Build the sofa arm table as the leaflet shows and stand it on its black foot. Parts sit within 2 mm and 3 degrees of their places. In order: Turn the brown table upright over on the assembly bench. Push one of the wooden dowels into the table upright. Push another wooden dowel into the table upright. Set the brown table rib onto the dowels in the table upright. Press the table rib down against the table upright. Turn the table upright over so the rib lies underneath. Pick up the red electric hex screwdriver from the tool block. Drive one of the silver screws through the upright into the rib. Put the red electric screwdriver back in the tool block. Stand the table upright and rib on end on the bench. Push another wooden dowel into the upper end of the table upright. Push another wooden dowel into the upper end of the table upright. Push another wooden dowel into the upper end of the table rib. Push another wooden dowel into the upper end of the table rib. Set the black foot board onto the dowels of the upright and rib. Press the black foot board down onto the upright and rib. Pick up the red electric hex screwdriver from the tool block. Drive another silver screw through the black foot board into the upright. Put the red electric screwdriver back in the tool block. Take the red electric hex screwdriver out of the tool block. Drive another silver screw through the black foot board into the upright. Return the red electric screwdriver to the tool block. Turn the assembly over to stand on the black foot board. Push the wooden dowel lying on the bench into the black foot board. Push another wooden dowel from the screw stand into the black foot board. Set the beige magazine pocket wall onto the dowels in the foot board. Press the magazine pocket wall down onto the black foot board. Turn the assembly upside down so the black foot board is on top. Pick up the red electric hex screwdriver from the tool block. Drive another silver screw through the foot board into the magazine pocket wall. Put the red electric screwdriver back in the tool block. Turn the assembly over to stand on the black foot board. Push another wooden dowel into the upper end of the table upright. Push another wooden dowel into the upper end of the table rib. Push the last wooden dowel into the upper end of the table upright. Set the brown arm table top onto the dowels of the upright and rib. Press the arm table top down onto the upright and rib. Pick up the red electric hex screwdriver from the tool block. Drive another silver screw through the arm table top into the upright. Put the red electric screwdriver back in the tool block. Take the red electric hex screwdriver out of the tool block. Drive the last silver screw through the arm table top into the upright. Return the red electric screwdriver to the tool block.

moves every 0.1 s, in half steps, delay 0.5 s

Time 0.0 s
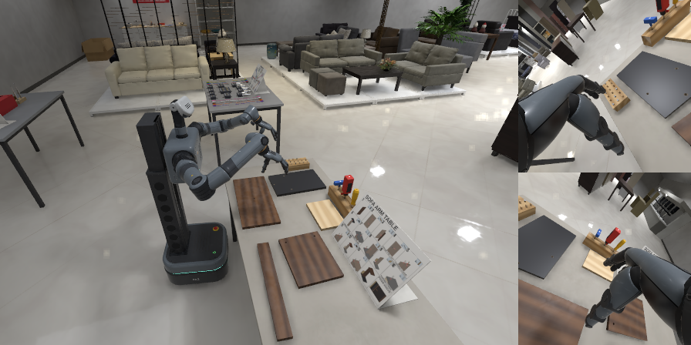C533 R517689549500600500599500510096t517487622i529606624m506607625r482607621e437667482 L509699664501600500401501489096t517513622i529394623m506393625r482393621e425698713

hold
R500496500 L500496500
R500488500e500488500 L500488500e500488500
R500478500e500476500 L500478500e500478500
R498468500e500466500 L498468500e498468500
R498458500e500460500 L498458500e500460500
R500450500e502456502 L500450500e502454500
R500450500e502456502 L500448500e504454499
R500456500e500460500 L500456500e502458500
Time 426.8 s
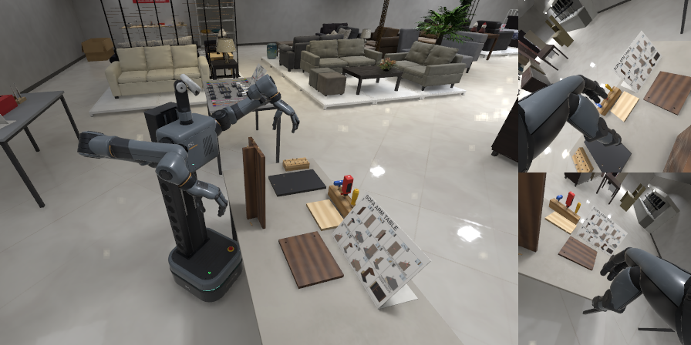C533 R455656435500600500600500506045t517516624i526578624m506578624r485578621e349605465 L532627553493600495401494516075t517500624i528409625m506408625r483409621e502618642

L569500583502488505500t500501500
L569500583503488504500
L570500581503488504500
L570500581502488505500
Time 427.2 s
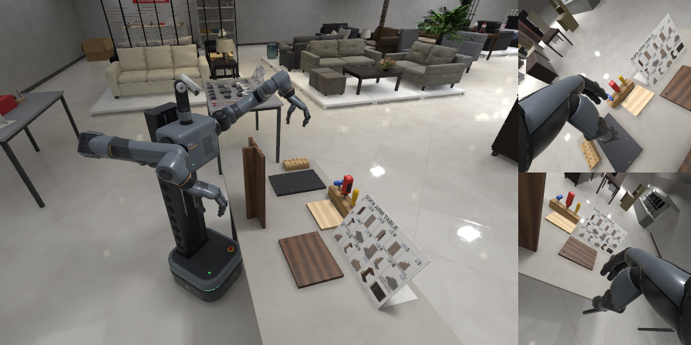C533 R455656435500600500600500506045t517516624i526578624m506578624r485578621e349605465 L546627568488599496401489506068t516495624i527411625m506410625r483409621e498619648

L569502583502488505500
L569502583503488504500
L568500582503488504500
L568500582503488504500
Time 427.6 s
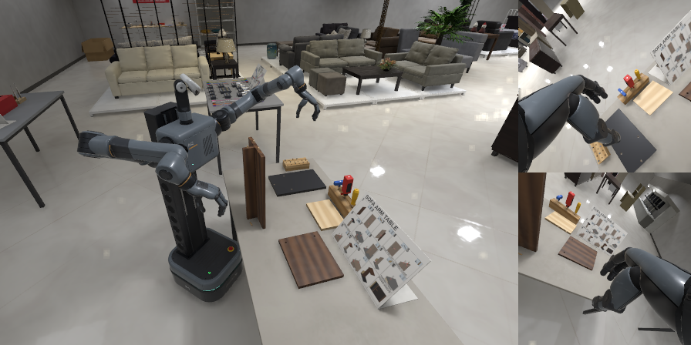C533 R455656435500600500600500506045t517516624i526578624m506578624r485578621e349605465 L563627589484599496401484496073t517498624i528409625m506408625r483409621e495619652

L567508580503488504500e520498467
L565524574503488504500
L550550559502490501500
L534582540502494501500
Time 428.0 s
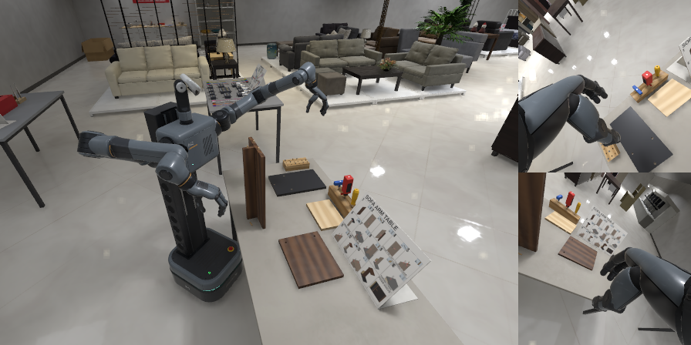C533 R455656435500600500600500506045t517516624i526578624m506578624r485578621e349605465 L576627605480598495403480488073t517498624i528409625m506408625r483409621e497620650

L518600524
L505606509
L500606500
L498608499
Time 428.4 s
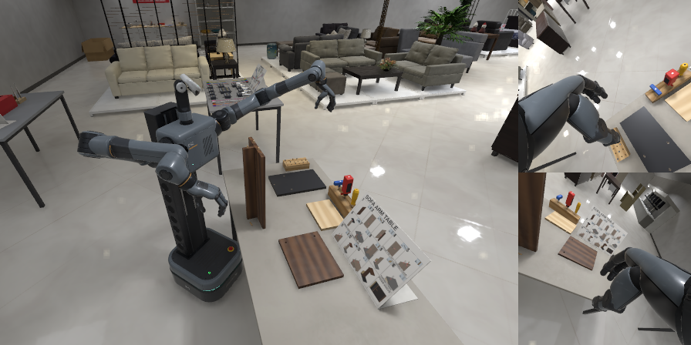C533 R455656435500600500600500506045t517516624i526578624m506578624r485578621e349605465 L592631625477597494406476478073t517498624i528409625m506408625r483409621e503622642

L498608499e484512526
L498606499
L498606499
L499608502
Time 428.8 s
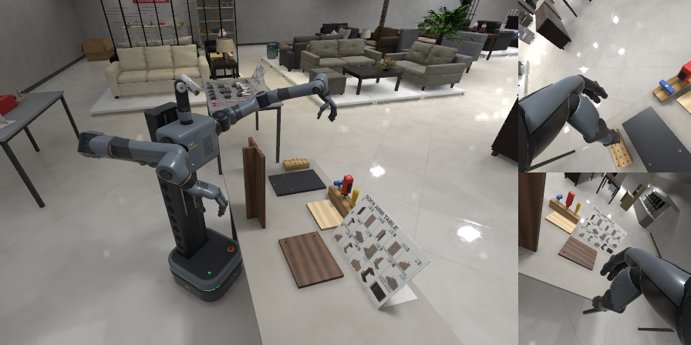C533 R455656435500600500600500506045t517516624i526578624m506578624r485578621e349605465 L596653629476597494406476476073t517498624i528409625m506408625r483409621e500628650

L500608500
L498608499
L497606501
L500606500
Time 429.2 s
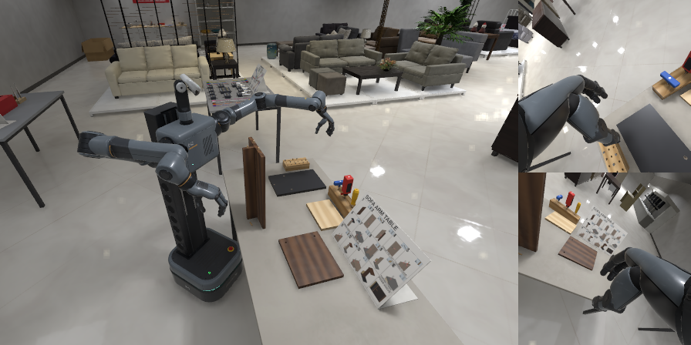C533 R455656435500600500600500506045t517516624i526578624m506578624r485578621e349605465 L596677629476597494406476476073t517498624i528409625m506408625r483409621e497631654

L500608500e512534488
L497608501
L500606500
L498608499
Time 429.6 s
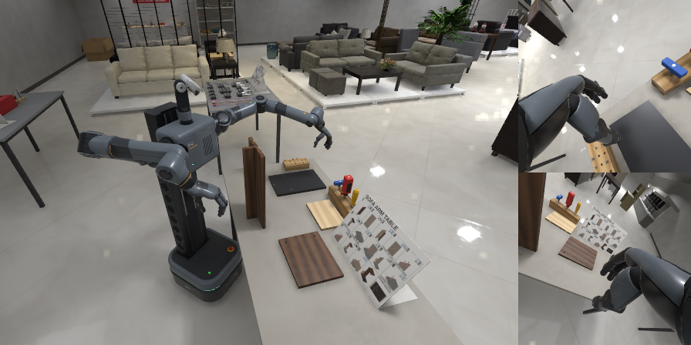C533 R455656435500600500600500506045t517516624i526578624m506578624r485578621e349605465 L596698629476597494406476476073t517498624i528409625m506408625r483409621e498636654

L500606500
L500602500
L498570499
L499526502
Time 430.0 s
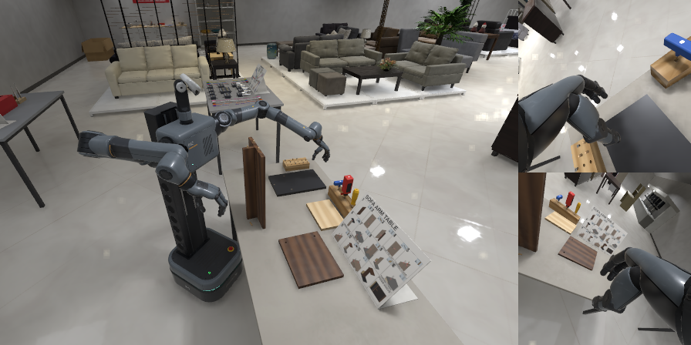C533 R455656435500600500600500506045t517516624i526578624m506578624r485578621e349605465 L596724629476597494406475476073t517498624i528409625m506408625r483409621e501647651

hold
L498498499
hold
L501512498
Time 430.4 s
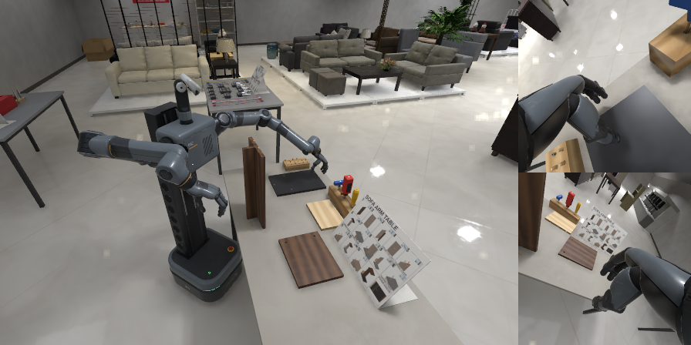C533 R455656435500600500600500506045t517516624i526578624m506578624r485578621e349605465 L596745629476597494406475476073t517498624i528409625m506408625r483409621e503657646

L499526497
L495532497e505512489
L492530498500498500500
L489520495
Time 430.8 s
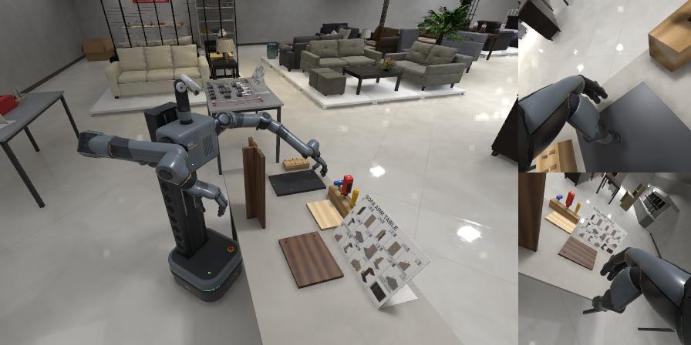C533 R455656435500600500600500506045t517516624i526578624m506578624r485578621e349605465 L596748629477597494406476476073t517498624i528409625m506408625r483409621e503659645

L484508497
L478500496
L468500494
L455502488
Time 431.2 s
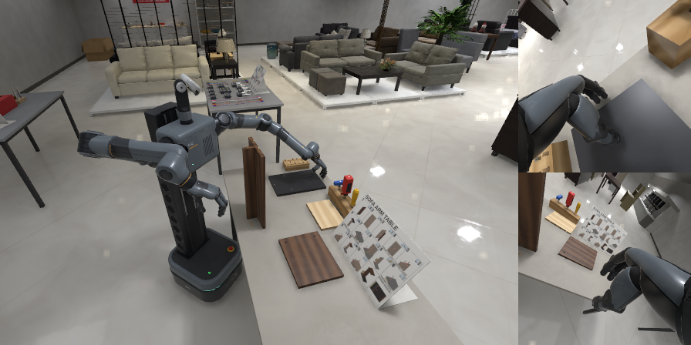C533 R455656435500600500600500506045t517516624i526578624m506578624r485578621e349605465 L595753629476597494406476476073t517498624i528409625m506408625r483409621e503661644

L447500486m500502500
L442500486i500502500
L442500486
L443500485i500502500m500502500
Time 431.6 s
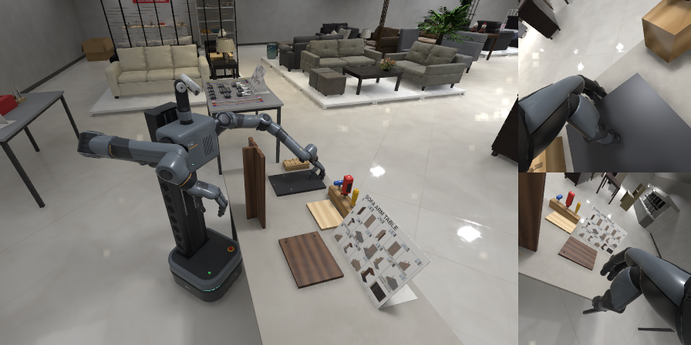C533 R455656435500600500600500506045t517516624i526578624m506578624r485578621e349605465 L591756627477597494406476475074t517498624i528407625m506407625r483408621e502659647

L443500485i500502500
L442500486m500502500
L442500486
L443500485
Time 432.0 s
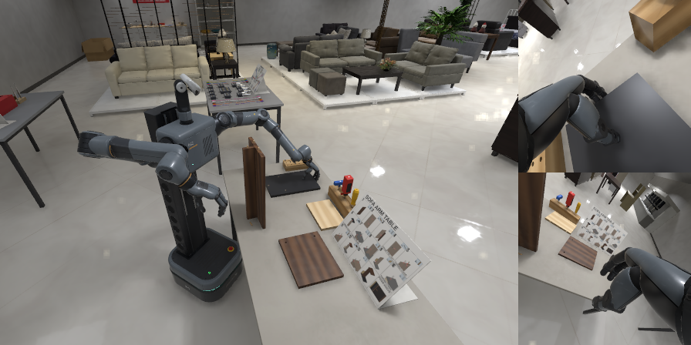C533 R455656435500600500600500506045t517516624i526578624m506578624r485578621e349605465 L581756625477597494406476475074t517498624i528408625m506408625r483408621e498656653

L443500485
L443500485
L442500486
L442500486
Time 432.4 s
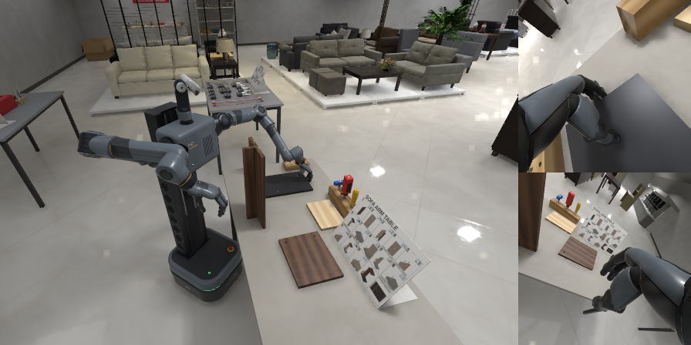C533 R455656435500600500600500506045t517516624i526578624m506578624r485578621e349605465 L569756622477597494406476475073t517498624i528409625m506408625r483408621e494651659

L445500485
L447500486m500502500
L453500487
L465500490
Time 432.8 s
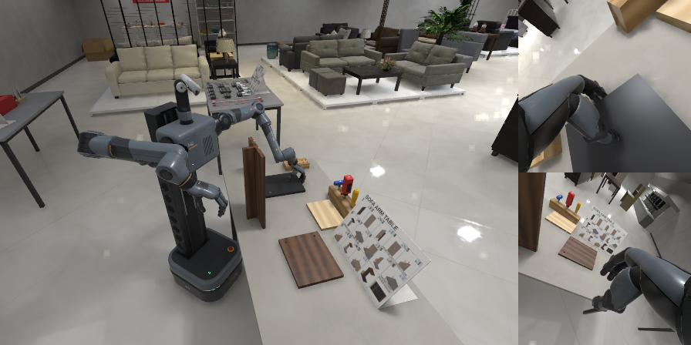C533 R455656435500600500600500506045t517516624i526578624m506578624r485578621e349605465 L555756618477597494406476475073t517498624i528409625m506408625r483409621e490646663

L477500493
L494500499
L510498502
L512498503
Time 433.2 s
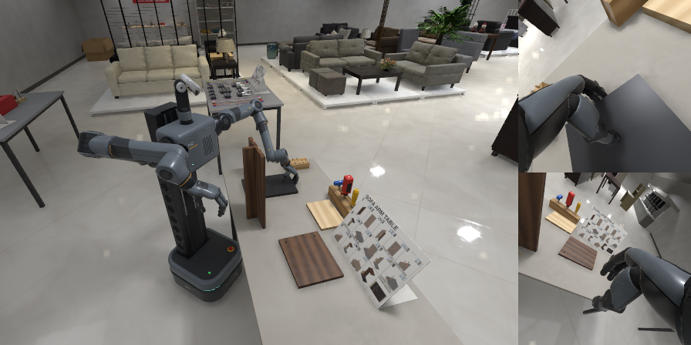C533 R455656435500600500600500506045t517516624i526578624m506578624r485578621e349605465 L543756615477597495406476475073t517498624i528409625m506409625r483409621e487644665

Li500499500m500499500
L502500501
L502500501498500499500
Lm500499500
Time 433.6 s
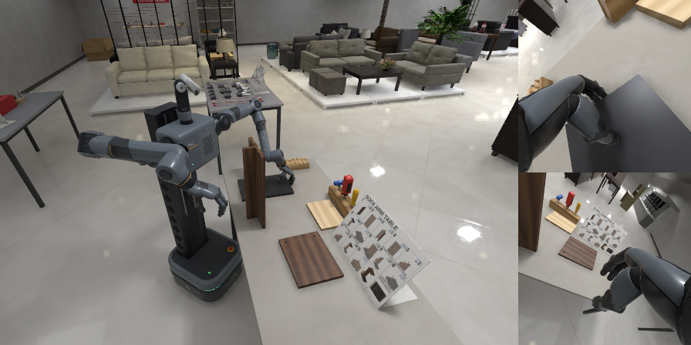C533 R455656435500600500600500506045t517516624i526578624m506578624r485578621e349605465 L540756614477597494406476475072t517498624i528410625m506409625r483409621e487643666

L500500500
L500498500
L500484500
L502466501
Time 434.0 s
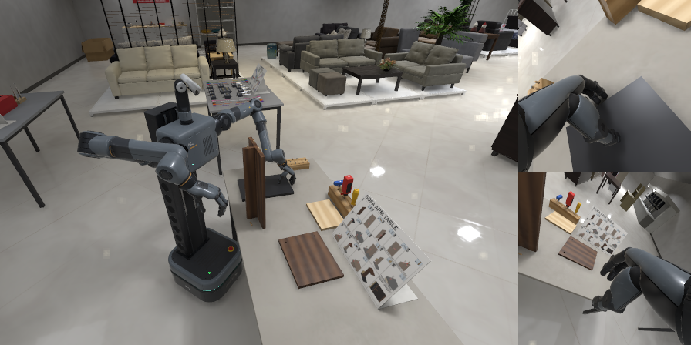C533 R455656435500600500600500506045t517516624i526578624m506578624r485578621e349605465 L541756614476597494406476475072t517498624i528409625m506410625r483409621e487644665

L502458501
L502458501
L503472499
L503488499
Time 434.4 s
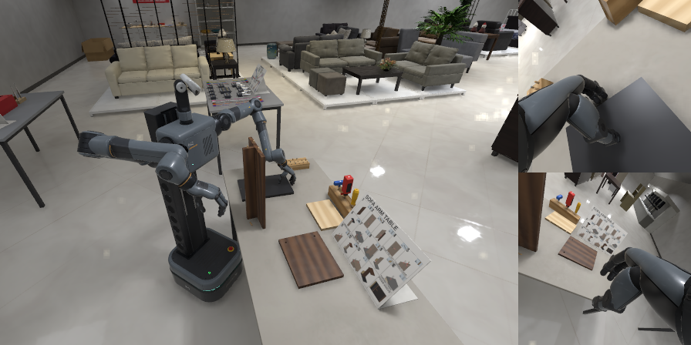C533 R455656435500600500600500506045t517516624i526578624m506578624r485578621e349605465 L541754614477597494406476475073t517498624i528409625m506409625r483409621e487642666

hold
hold
hold
R500494500 L497496501
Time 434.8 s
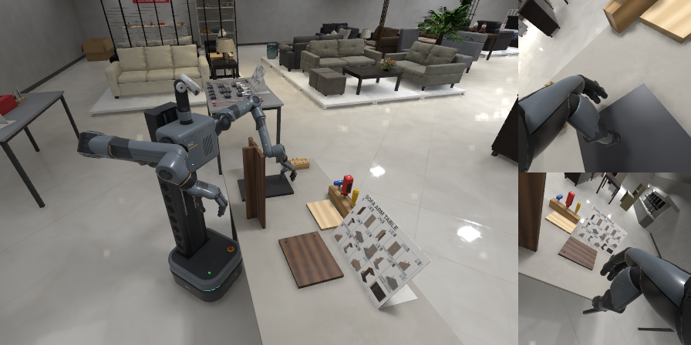C533 R455656435500600500600500506045t517516624i526578624m506578624r485578621e349605465 L542746614477597494406476475073t517498624i528409625m506409625r483409621e485636666

R500484500e500486500 L500484500e504482497
R500472500e500468500 L500470500e504468497
R500460500e500458500 L500460500e503458499
R497452501e500458500 L497454501e500454500
R498448499e500458500 L500448500e497452501
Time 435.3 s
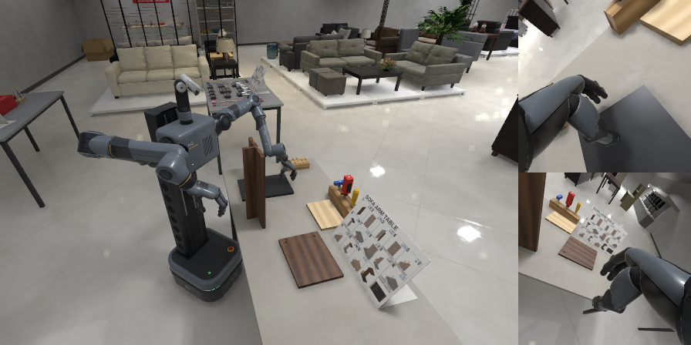C533 R455656435500600500600500506045t517516624i526578624m506578624r485578621e349605465 L542746614477597494406476476073t517498624i528409625m506409625r483409621e485636666

R500450500e500458500 L500450500e497454501
R500456500e500460500 L500456500e500458500
R500462500e500460500 L500462500e503462499
R500460500e500460500 L500460500e501460498
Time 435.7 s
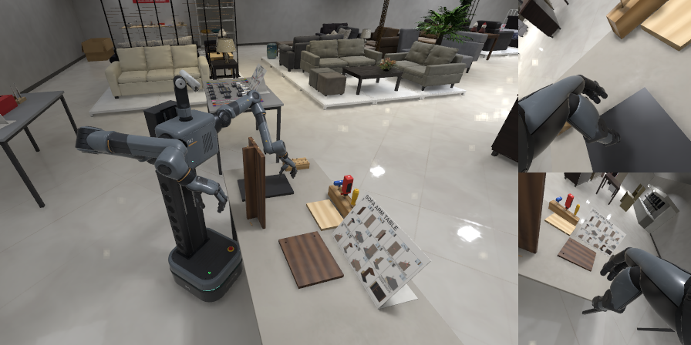C533 R455650435500600500600500506045t517516624i526578624m506578624r485578621e349599465 L542740614477597494406476475073t517498624i528409625m506409625r483409621e485630666

R500462500e500460500 L500462500e500462500
R500462500e500460500 L500462500e500464500
R500460500e500460500 L500460500e500460500
R500460500e500460500 L500458500e501460498
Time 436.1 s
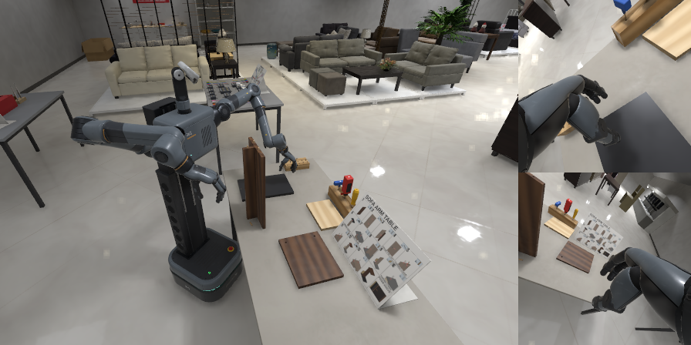C533 R455638435500600500600500506045t517516624i526578624m506578624r485578621e349588465 L542728614477597494406476475073t517498624i528409625m506409625r483409621e485617666

R500460500e500460500 L500460500e500460500
R500460500e500460500 L500462500e500462500
R500464500e500460500 L500466500e503464499
R500474500e500460500 L500474500e505472498
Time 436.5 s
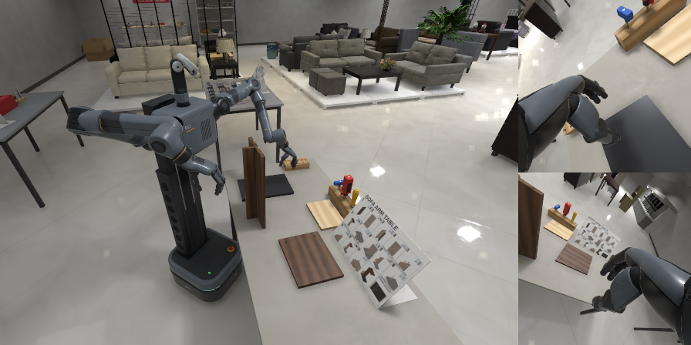C533 R455631435500600500600500506045t517516624i526578624m506578624r485578621e349581465 L542721614477597494406476475073t517498624i528409625m506409625r483409621e485611666

R500488500 L500486500
hold
hold
hold
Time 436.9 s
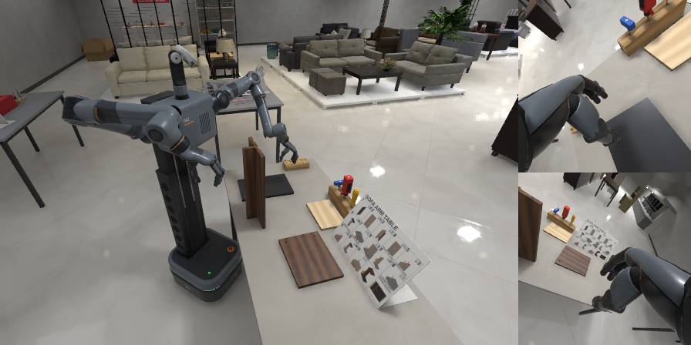C533 R455621435500600500600500506045t517516624i526578624m506578624r485578621e349570465 L542711614477597494406476475073t517498624i528409625m506409625r483409621e485600666

hold
hold
E504512
E512535
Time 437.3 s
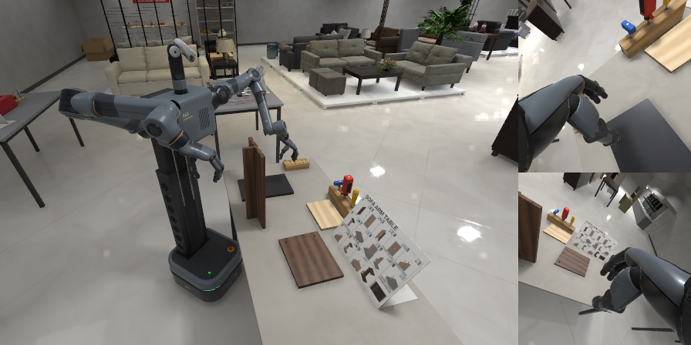C533 R455619435500600500600500506045t517516624i526578624m506578624r485578621e349567465 L542708614477597494406476475073t517498624i528409625m506409625r483409621e485598666

E520558
E523566
E519552
hold
hold
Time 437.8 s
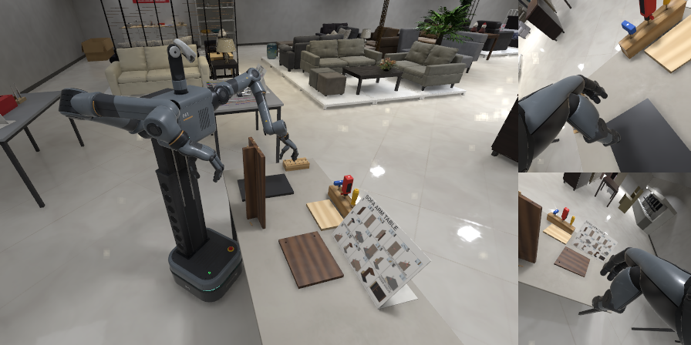C533 R455618435500600500600500506045t517516624i526578624m506578624r485578621e349567465 L542708614477597494406476475073t517498624i528409625m506409625r483409621e485598666

hold
hold
hold
hold
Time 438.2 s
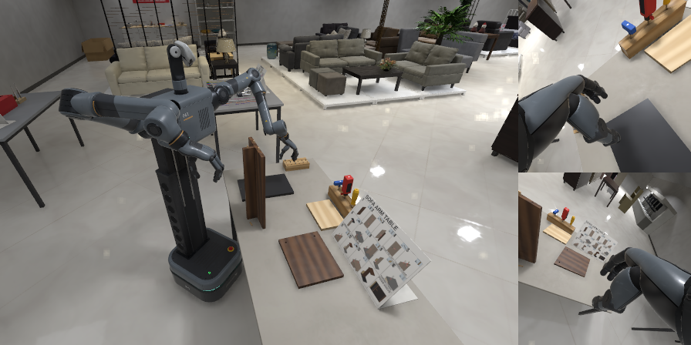C533 R455618435500600500600500506045t517516624i526578624m506578624r485578621e349567465 L542708614477597494406476475073t517498624i528409625m506409625r483409621e485598666

L487512490500514500500
L476526481500530500500
L473530479500534500500
L473530479500534500500
L475530480500534500500
L474530482499534502500
